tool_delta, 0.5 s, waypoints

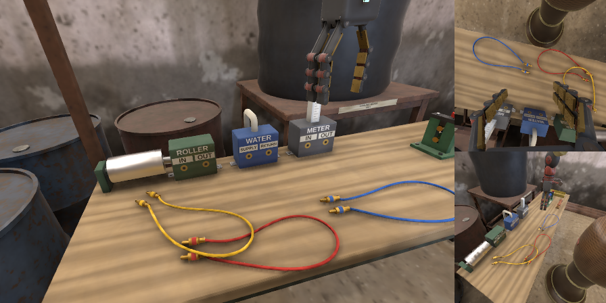R 215 125 463, 0 100 0, -88 0 -48, 104. Base. Camera 1260, -3 47 88, 100 7 0

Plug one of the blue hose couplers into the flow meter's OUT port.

R504484563500500456432 B500500500
